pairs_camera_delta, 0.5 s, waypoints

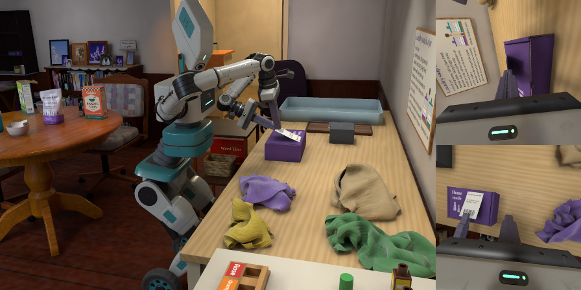R 232 -75 1579, 26 86 44, -28 50 -82, 0. L 257 -73 1768, 89 45 -12, -37 84 39, 0. Base. Camera 609, -3 -95 -31

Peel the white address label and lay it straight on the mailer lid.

R: position x=+0 y=+0 z=+0 | L: position x=-6 y=+22 z=+10 rotation rx=+0.0 ry=+0.0 rz=+0.1 grip=-1 | base forward=+0 left=+0 turn_left=+0.0
